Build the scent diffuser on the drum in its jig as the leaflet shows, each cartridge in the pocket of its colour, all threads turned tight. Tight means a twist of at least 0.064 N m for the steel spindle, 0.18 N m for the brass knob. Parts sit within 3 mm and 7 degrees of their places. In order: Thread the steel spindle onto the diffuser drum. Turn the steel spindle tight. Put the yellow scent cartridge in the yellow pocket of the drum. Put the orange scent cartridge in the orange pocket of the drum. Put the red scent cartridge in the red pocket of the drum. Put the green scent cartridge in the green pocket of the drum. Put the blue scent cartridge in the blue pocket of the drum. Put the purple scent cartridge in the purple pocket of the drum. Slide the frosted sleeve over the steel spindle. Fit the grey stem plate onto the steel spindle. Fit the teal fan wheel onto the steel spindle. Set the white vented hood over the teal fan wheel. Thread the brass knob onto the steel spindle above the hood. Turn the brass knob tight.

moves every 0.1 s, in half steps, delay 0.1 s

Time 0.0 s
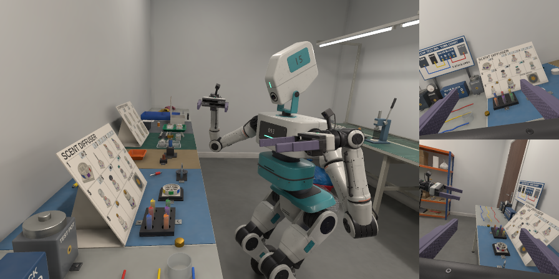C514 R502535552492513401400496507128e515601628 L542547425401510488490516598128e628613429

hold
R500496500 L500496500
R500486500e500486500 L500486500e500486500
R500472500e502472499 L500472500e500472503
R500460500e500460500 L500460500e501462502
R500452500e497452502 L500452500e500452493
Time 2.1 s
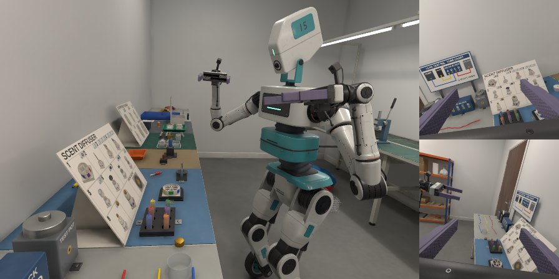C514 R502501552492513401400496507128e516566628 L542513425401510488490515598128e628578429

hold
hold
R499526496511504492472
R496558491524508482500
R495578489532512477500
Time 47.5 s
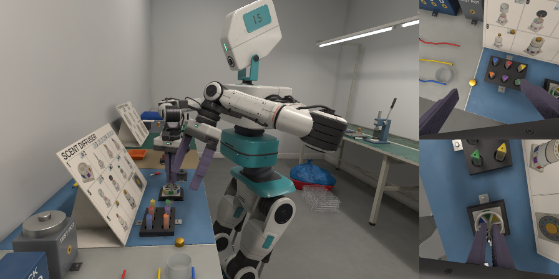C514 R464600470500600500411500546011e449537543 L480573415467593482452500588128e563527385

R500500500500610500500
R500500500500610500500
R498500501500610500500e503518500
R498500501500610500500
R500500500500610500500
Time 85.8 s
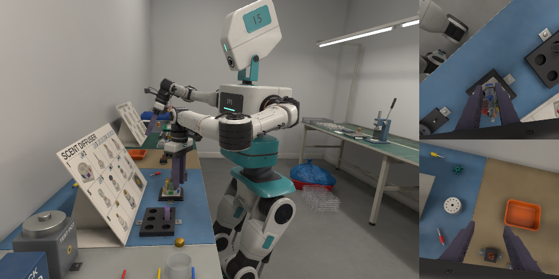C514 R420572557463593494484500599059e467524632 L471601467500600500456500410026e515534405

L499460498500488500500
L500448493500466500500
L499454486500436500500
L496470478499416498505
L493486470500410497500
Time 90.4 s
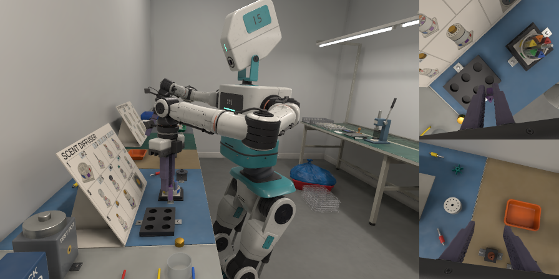C514 R420572557463593494484500599059e467524632 L466589438500600499559501581016e527530395

L508474563502584499500
L510474562500584500500e470480517
L510474562500582500500
L508472563502582499500
L508472563502584499500
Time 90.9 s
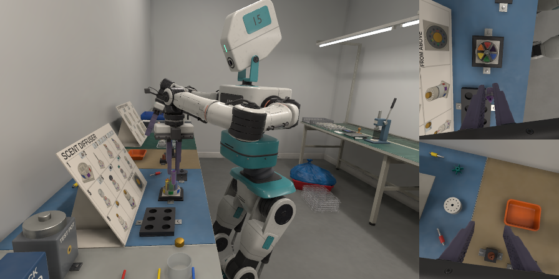C514 R420572557463593494484500599059e467524631 L469581455500600500599500513016e519525401

L510476562500584500500
L510480562500582500500
L509488560500582500500
L506512550500580500500
L505536538502574499500
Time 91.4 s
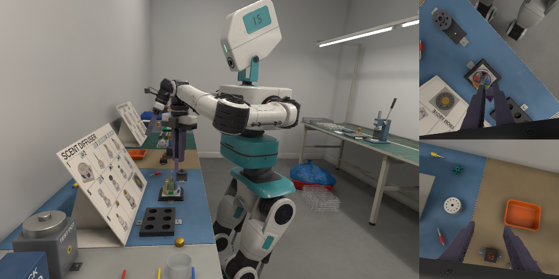C514 R420572557463593494484500599059e467524631 L471577470500600500583500444016e511524408

L503542525502554499500
L502534513500534500500
L502518506500516500500
hold
L500500500501500502500
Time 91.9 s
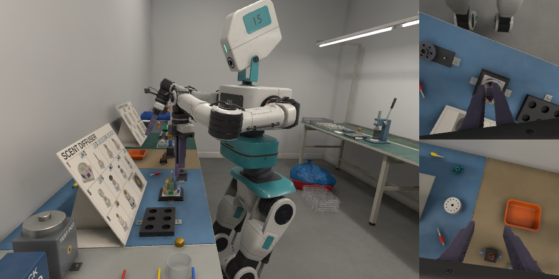C514 R420572557463593494484500599059e467524631 L472585475500600500557500418016e508529411

hold
L500500500500500500500
L499502498
L496512498
L495524496497498500500
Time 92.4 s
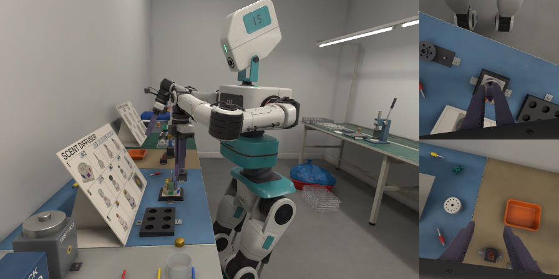C514 R420572557463593494484500599059e467524631 L471586475500600500557500418016e509529410

L498538497
L499546498500500500500
L499540498
L500528500
L500520500
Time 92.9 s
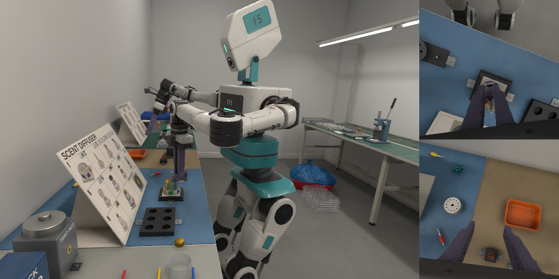C514 R420572557463593494484500599059e467524631 L471596474500600500557499418016e509534411

L500518500
L500518500
L500516500
L500510500
hold
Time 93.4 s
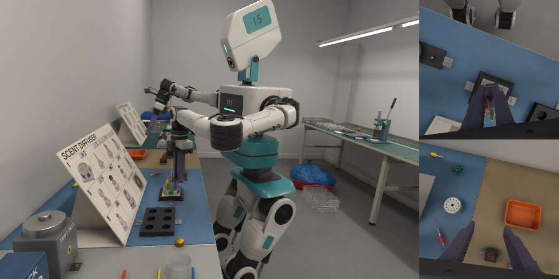C514 R420572557463593494484500599059e467524631 L471601475500600499557499418016e509536411

hold
hold
L500500500500500500510
L500500500500500500509
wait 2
L502486499500498500500
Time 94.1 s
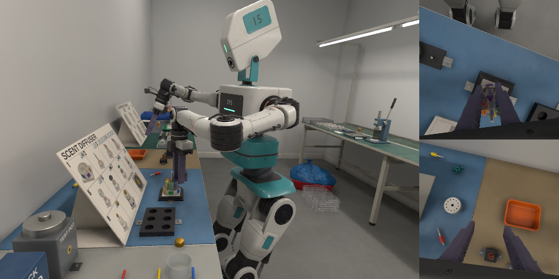C514 R420572557463593494484500599059e467524631 L471601475500600499557499418025e509536411

L504462499500494500500
L520444493498474504500
L546438485495444506500
L555444468494424509540
L549460452497418510540
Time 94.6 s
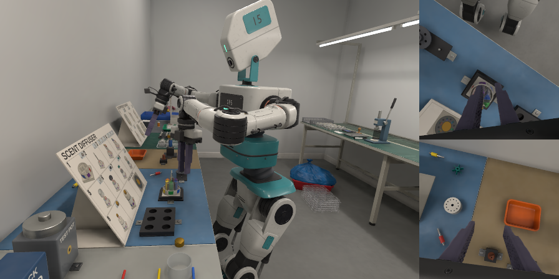C514 R420572557463593494484500599059e467524631 L479587471496600496584501445025e513530406

L533482432498416511540
L517500414498416511540e567494452
L506510405499416513540e577500450
L500516401501416514540e578504458
L501516398500416517500
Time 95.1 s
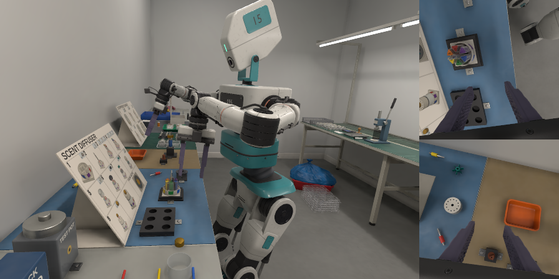C514 R420572557463593494484500599059e467523632 L484587447489599489596513523084e533529393

L501516398501418519500
L500516401504418519500
L499514400505418521500
L499514400505420521500
L501514398506420523500
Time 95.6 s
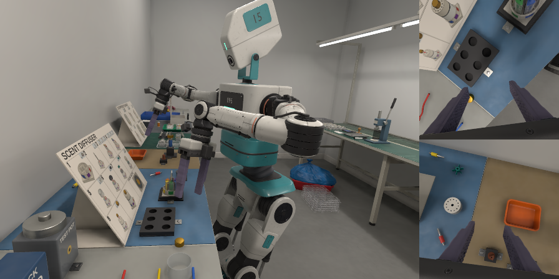C514 R420572557463593494484500599059e467523632 L484591422483597483554524581084e552531387

L501514398508420524500
L499514400509420526500
L499514400510420527500
L500514401511422529500
L502516403512424531500
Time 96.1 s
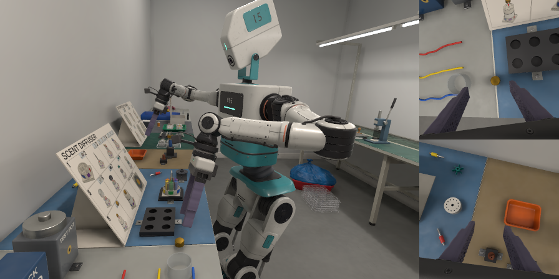C514 R420572557463593494484500599059e467523632 L484595394476594475476519595084e570531386

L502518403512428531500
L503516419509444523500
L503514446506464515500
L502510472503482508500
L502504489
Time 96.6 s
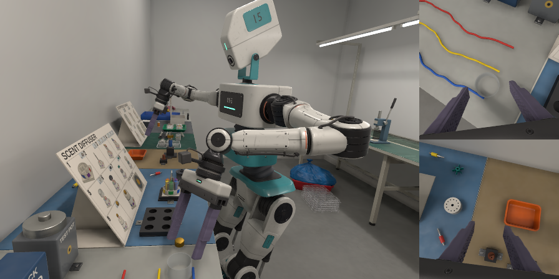C514 R420572557463593494484500599059e467523632 L485599373471591470429500570084e579531386

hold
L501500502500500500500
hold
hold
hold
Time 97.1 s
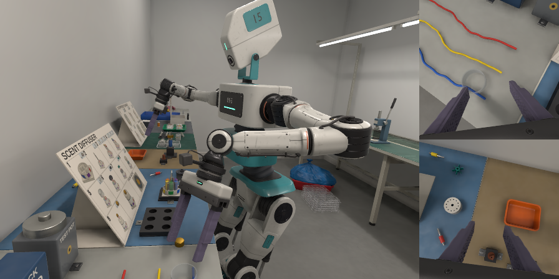C514 R420572557463593494484500599059e467523632 L485599372471591470428500570084e579530387

hold
L506496481497500502500
L516492461496500505500
L523492446495500506500
L524496441495500506500
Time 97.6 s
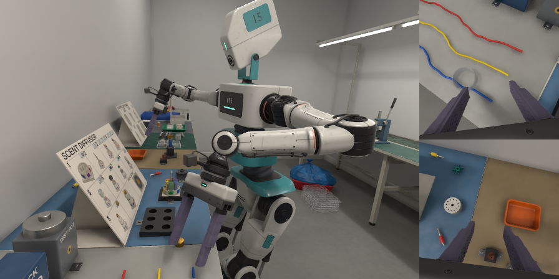C514 R420572557463593494484500599059e467523632 L487598367469589468428500570084e582529387

L521502453496500505500
L513508471
L505508487498500501500
hold
L500500500
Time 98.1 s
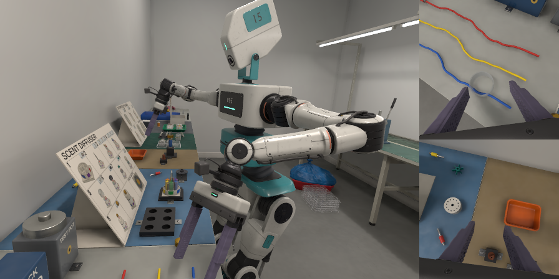C514 R420572557463593494484500599059e467523632 L491599358466587466428499570084e588527388

hold
L502502496
L504510482
L507520468
L501530474499500498500
L497538485
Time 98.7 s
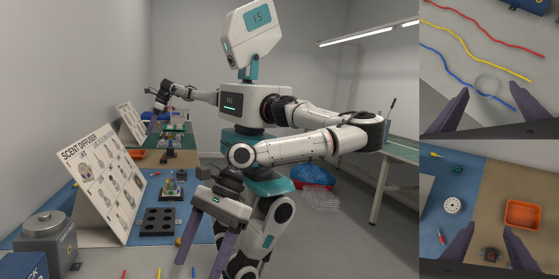C514 R420572557463593494484500599059e467523632 L492602354466587465428500570084e588527388

L493538490
L494532492500500500460
L496518498500500500460
L500506500500500500460
hold
